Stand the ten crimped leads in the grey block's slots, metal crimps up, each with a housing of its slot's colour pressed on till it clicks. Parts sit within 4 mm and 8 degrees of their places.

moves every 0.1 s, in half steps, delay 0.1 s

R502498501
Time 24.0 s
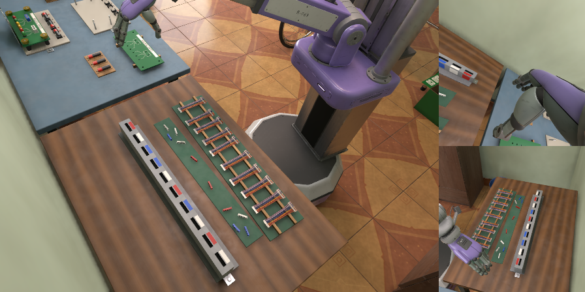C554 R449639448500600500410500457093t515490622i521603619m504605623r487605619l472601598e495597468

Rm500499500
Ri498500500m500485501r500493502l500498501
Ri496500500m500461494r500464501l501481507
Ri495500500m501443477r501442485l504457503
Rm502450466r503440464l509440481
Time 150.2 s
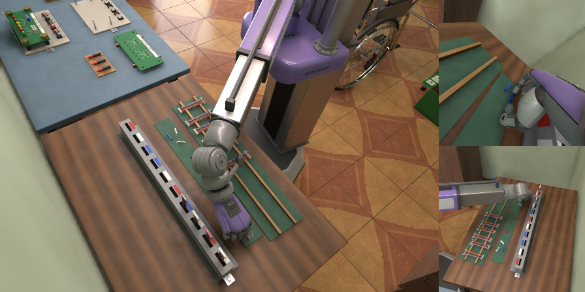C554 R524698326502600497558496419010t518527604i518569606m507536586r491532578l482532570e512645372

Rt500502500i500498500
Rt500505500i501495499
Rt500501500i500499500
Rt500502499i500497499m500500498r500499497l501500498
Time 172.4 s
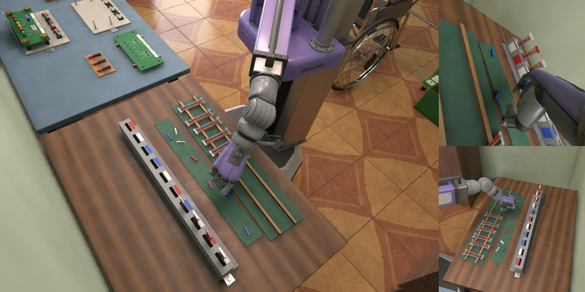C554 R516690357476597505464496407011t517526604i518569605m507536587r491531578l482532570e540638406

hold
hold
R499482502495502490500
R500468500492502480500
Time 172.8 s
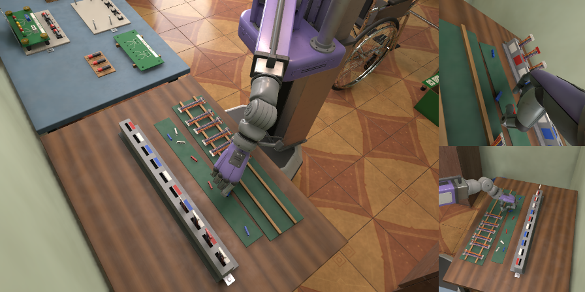C554 R516690356476597505464496407011t517526604i518569605m507536587r491531578l482532570e540638406

R498464499487504470500
R499472497486504466500
R501484496484504461500
R504492495484504461500
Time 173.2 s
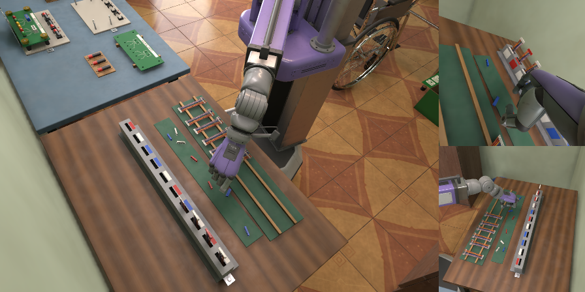C554 R517685355495600497461496408011t517526604i518569605m507536587r491531578l482532570e534634408

R504504495483506463500
R504514495483506463500
R501524496481504462500
R501532498481504462500
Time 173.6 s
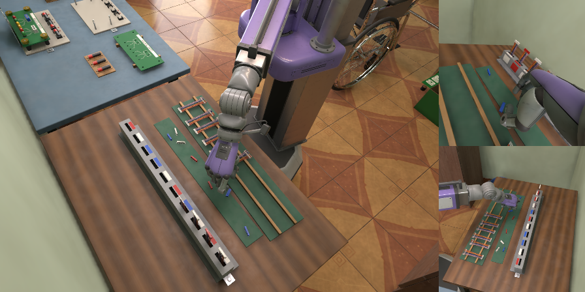C554 R519686354520597486457496410011t517526604i518569605m507536587r491531578l482532570e527635411

R498534499484506467500
R497530501487504475500
R497520503492502485500
hold
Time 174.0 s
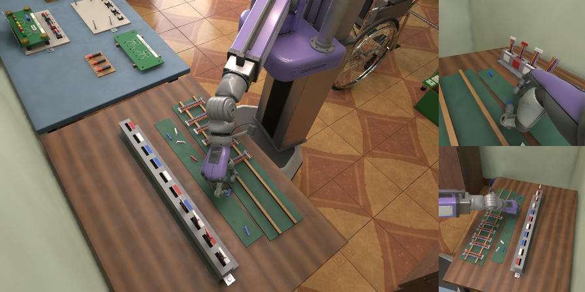C554 R519692353539589476453496412011t517526604i518569605m507536587r491531578l482532570e520644414

hold
hold
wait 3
R501504503
R504512501
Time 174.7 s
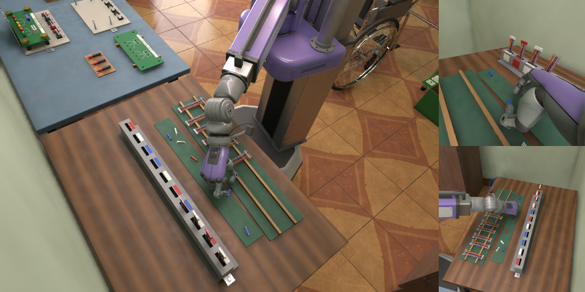C554 R519693353540588475453496412011t517526604i518569605m507536587r491531578l482532570e519646414

R504516501
R501518503
R499516502
R499514502500502500500
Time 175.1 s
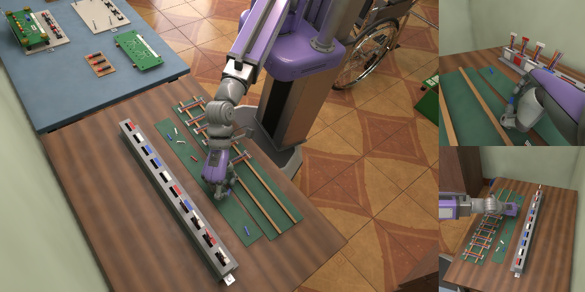C554 R520696353540588475453496412011t517526604i518569605m507536587r491531578l482532570e520648414

R499510502
R499506502
hold
hold
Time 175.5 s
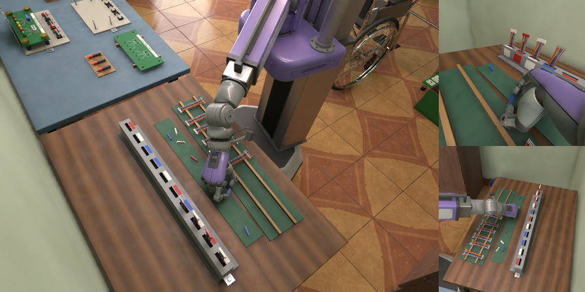C554 R520698353540588475452496412011t517526604i518569605m507536587r491531578l482532570e520650414

Rt500502500i500498500
Rt500505500i500495499
hold
Rt500501500i500499500
Rt500501499i500498499m500500498r500499498l501500499
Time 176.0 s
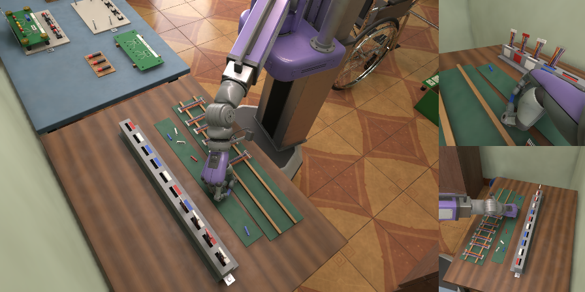C554 R520698353540588475452496412006t517530604i518565605m507536587r491531578l482532570e520650414

Ri500497499m500498496r500499496l501499496
Rt500502499m500498496
Rt501503499i501496499m500498496r500499496l501499496
Rt500503499m500498496r500499496l501500496
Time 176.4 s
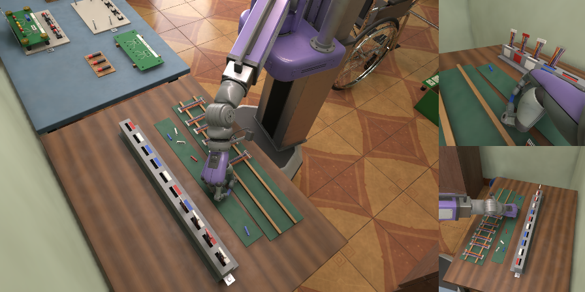C554 R520698353540588475452496412005t518530604i518565605m507534583r491531575l482531566e520650414

Rm500499496r500499496
Rm500499496r500499496l501500497
hold
R501496503m500500497r500500497
R501494503
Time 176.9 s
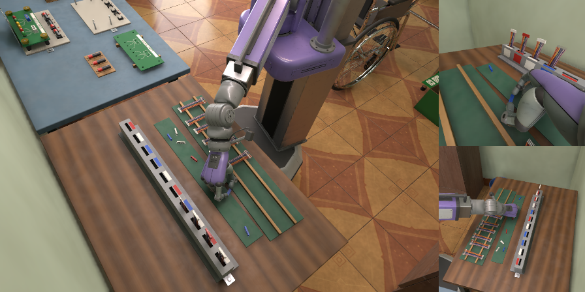C554 R520698353540588475452496412004t518530604i518565605m507532577r492529570l483531562e520650414

R499480502
R499464502r500500497
R499460502
hold
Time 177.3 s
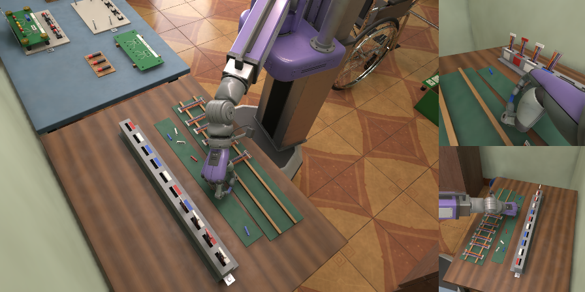C554 R520695353540588475453496412004t518530604i518565605m507533576r492529569l483531561e520647414

R500490500
hold
hold
R501484503502500507500
R505470504508498515500
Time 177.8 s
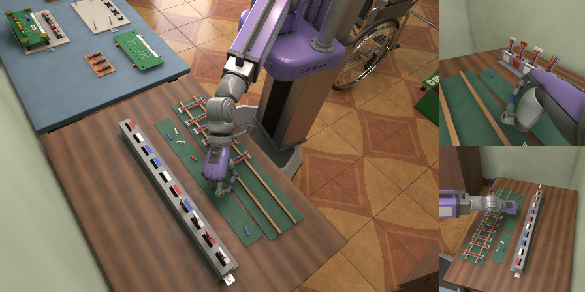C554 R520692353540588475452496412004t518530604i518565605m507533576r492529569l483531561e520645414

R508462503513498525500
R506466502516498533500
R504472499518498535500
R503476499518498535500
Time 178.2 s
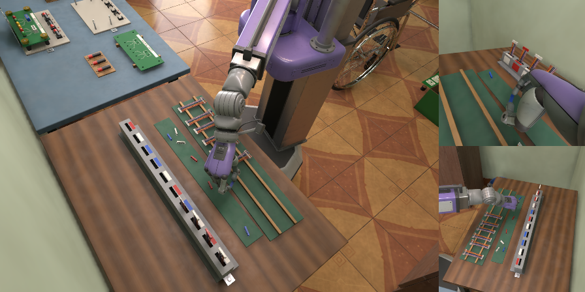C554 R520687353529594480454496411004t518530604i518565605m507533576r492529569l483531561e525638412

R501480498517498537500
R499486497517498537500
R497490497517498537500
R497494497518500535500
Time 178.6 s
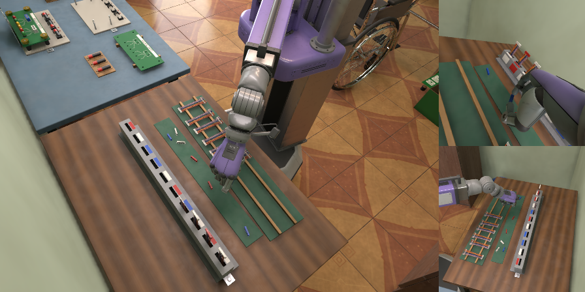C554 R520683353503600493456495410004t518530604i518565605m507533576r492529569l483531561e533632407

R499498497517500537500
R497502497519498538500
R497508497519498538500
R495512496518498535500
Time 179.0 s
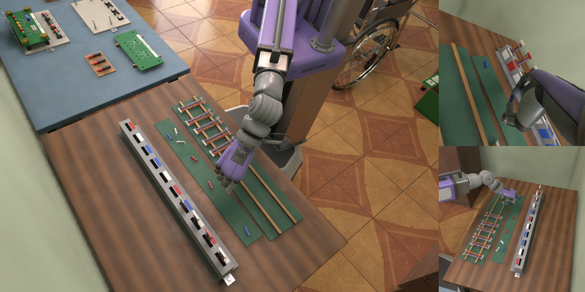C554 R519683353481598504457495410004t518530604i518565605m507533576r492529569l483531561e542632402

R497516497517498537500
R497518497517498537500
R499522496517498537500
R497526497517498537500
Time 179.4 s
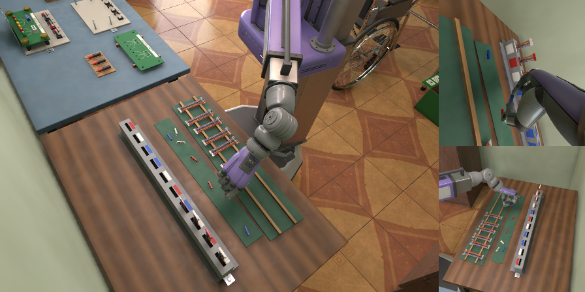C554 R517686352455588516460496408004t518530604i518565605m507533576r492529569l483531561e549637396

R497528497515498537500
R499530497515498537500
R501532498516500535500
R503530499515500530500
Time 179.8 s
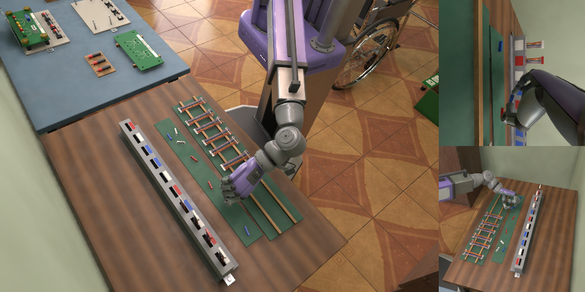C554 R516690352437575523462496408004t518530604i518565605m507533576r492529569l483531561e557647391

R502518501508500520500
R501506503
hold
hold
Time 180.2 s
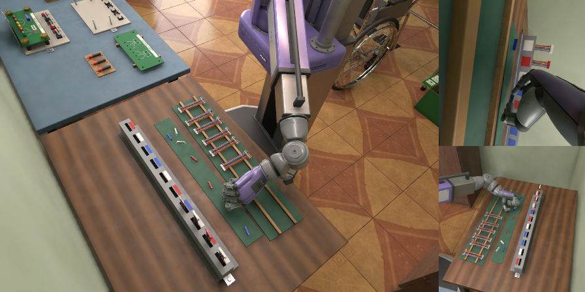C554 R516694351425560528463497407004t518530604i518565605m507533576r492529569l483531561e561655389

hold
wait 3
R497506501502500501500
R497512501
R497514501
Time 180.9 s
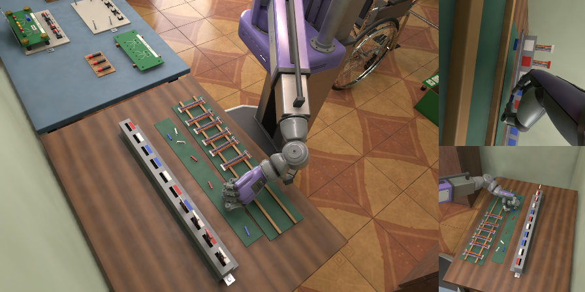C554 R516695351425560528463497407004t518530604i518565605m507533576r492529569l483531561e561655389

R499510502
hold
hold
hold
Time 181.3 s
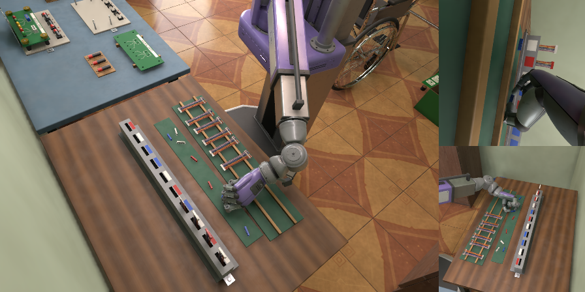C554 R515697351425560529463498407004t518530604i518565605m507533576r492529569l483531561e561657388

hold
R499500502t500502499i500497498m500500501r500500499l500500502
Rt500501499m500501502r500500501l500500503
Ri500498499l500500502
Rt500501500i500499500m500500499l501500500
Rt500499500i501500500r500500499l500500498
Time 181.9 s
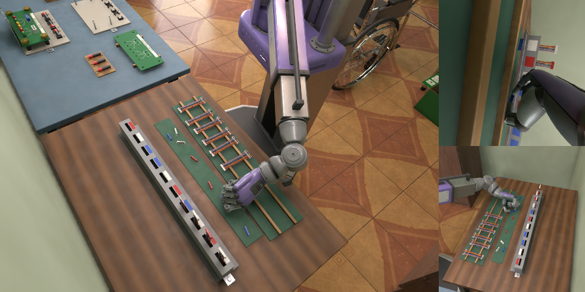C554 R515697352425560529463498407004t518530604i518565605m507533577r492529570l483531562e561657388

Ri500501500
Rt500498500l500500499
Ri500502500m500501505r500501503l500500504
Ri500502500m500502508r499501506l500500505
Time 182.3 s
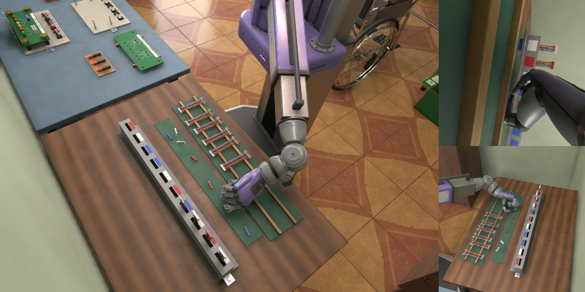C554 R515697352425560529463498407005t518529604i518566605m507533576r492529569l482531560e561657388

Rm499502508r499501506l500500505
R502498501m499502506l500500504
R504494499r500501503l500501502
R509488497m500501502l500501502
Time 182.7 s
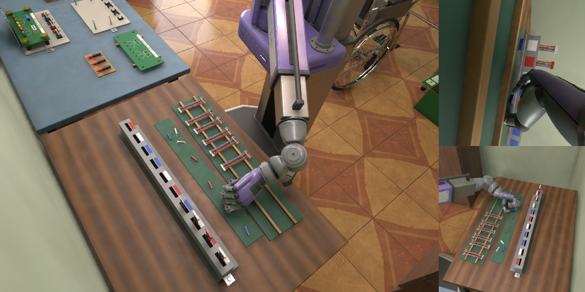C554 R516697351425560529463498407008t518528604i518568605m506535585r491530576l482530566e561657388

R509472497l500501502
R509460499l500501503
R504466499l500501503
hold
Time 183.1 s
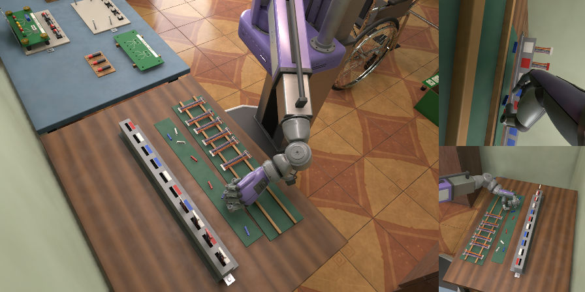C554 R517693351425560529463498407009t518528604i518568605m506536586r491531578l482532569e562654388

hold
hold
hold
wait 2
R501488498496492492500t499499500i499501500
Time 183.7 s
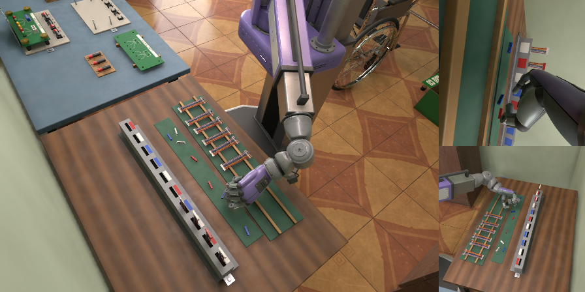C554 R518691351425560529463498407009t518528604i518568605m506536586r491531578l482532570e563652388

R504478495493484483500
R506474489490478473500
R508478484491478472500
R513482475491476470500
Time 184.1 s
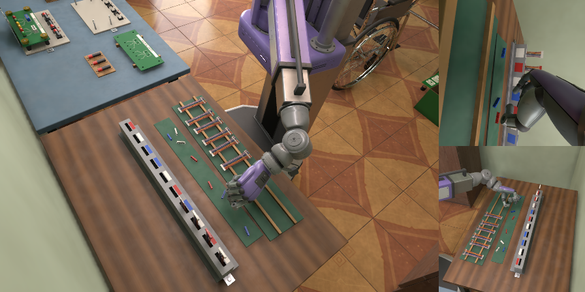C554 R519688349430569518472497404010t517527604i517569605m506536586r491531578l482532570e560647391

R514486471492476468500
R518490466492474468500
R518492464494476468500
R519496462496476469500
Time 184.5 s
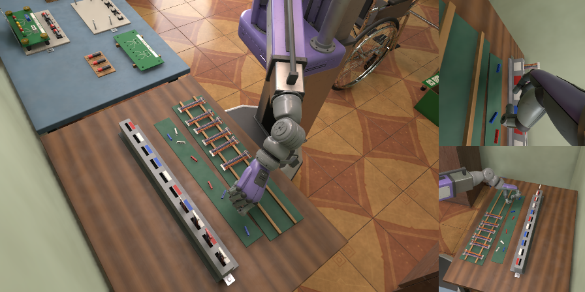C554 R522686343442582506485497401010t517527604i517569605m506536586r491531578l482532570e553640393

R518498460496476467500
R518500460498474468500
R518504460499474466500
R516508463501474466500
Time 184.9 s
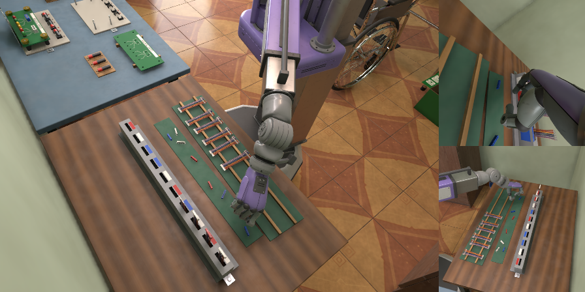C554 R527687334462593496503497400010t517527604i517569605m506536586r491531578l482532570e545637389

R514510465503476467500
R512514470504476468500
R508516475504476468500
R504520482505476466500
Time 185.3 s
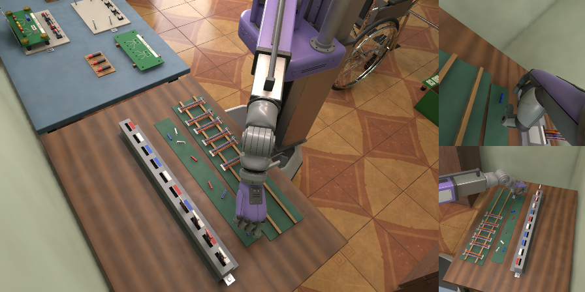C554 R530689327484598494518497402010t517527604i517569605m506536586r491531578l482532570e536637382

R502520488506476468500
R499514496505484479500
hold
R501500503501498498500
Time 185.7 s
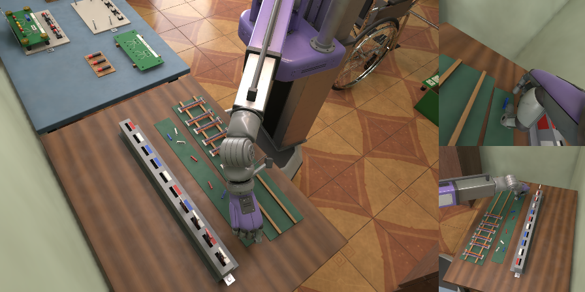C554 R531693324501600496530496405010t517527604i517569605m506536586r491531578l482532570e525640377

hold
hold
R499498502
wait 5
R499508502500502500500
R497520501500504500500
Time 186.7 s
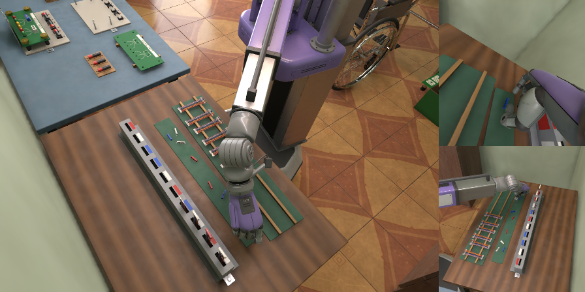C554 R531693325501600496530496405010t517527604i517569605m506536586r491531578l482532570e525640376

R497524501
R499520502
R501514503
hold
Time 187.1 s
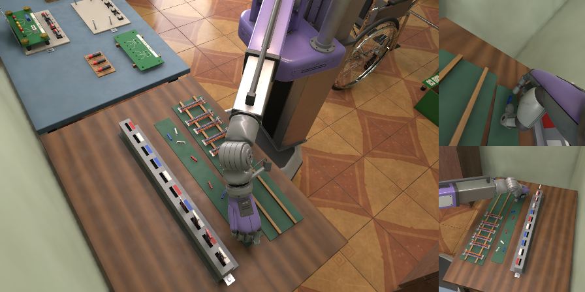C554 R531696324501600496529496404010t517527604i517569605m506536586r491531578l482532570e525644376

R499502502
hold
Rt500504500i500497500
Rt501505500i501495500
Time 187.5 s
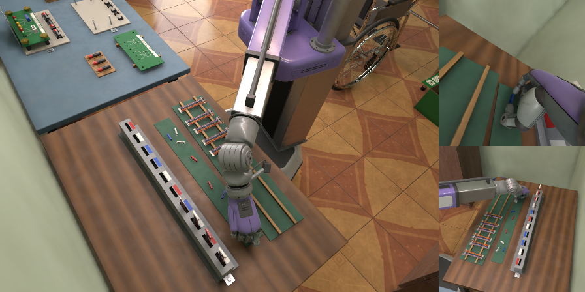C554 R531698325501600496529496404010t517527604i517569605m506536586r491531578l482532570e525645376

Rt500501500i500499500
Rt500502499i500498499m500499498r500499498l501500499
R499498502m500498496r500499496l501499496
R499496502t501503499i501497499m500498496
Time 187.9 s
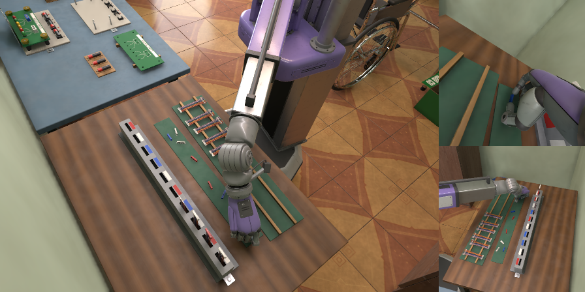C554 R531698325501600496529496404006t517530604i518566605m506535585r491531577l482532569e525645376

Rm500498496r500499496l501499496
Rt500503499i500497499m500498496r500499496l501500497
Ri500497499m500499496r500499496l501500497
Rr500499496l501500497
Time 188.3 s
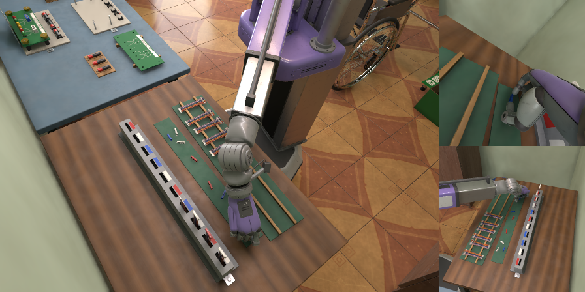C554 R531698325501600496529496404003t518531604i518565605m506533580r492530573l483531564e525645376

Rm500500497r500499496
R499496502t501504498i501495498r500500497
R499494502t501507497i502492497m500500497r500500497l501500499
R499488502t501509496i502491496m500500497r500500497l501500498
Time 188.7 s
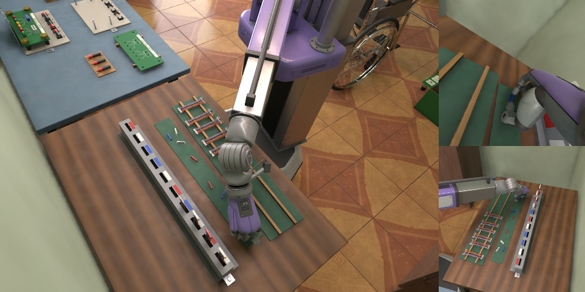C554 R531698325501600496529496404003t518531604i518565605m506533577r492529569l483531561e525644376

R499474504499500502500m501500496r500500496l501500498
R496458505499498504500i501491495m501500496r500500496l501500498
R487440508496494507500m500500496r500500496l500500498
R475430513494492511500t500509496
